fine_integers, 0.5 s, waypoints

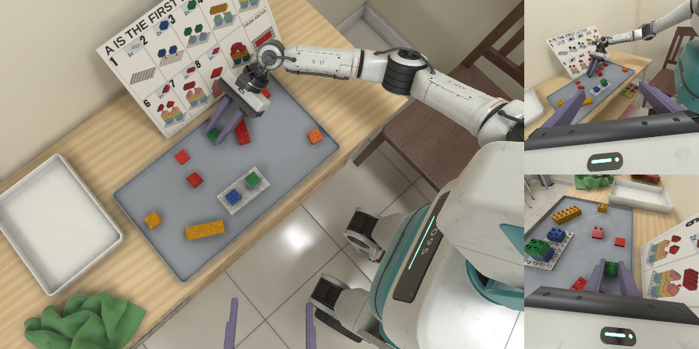R 635 -67 30, 22 76 -62, 96 -28 0, 30. L 303 221 243, 41 -82 -41, -89 -46 2, 128. Camera 357 168 1029, 11 -20 -97, -86 -50 0
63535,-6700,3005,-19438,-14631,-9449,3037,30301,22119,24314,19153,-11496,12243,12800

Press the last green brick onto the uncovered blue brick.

61545,-4898,6326,-19526,-14528,-9495,46,30302,22119,24313,19154,-11496,12244,12800
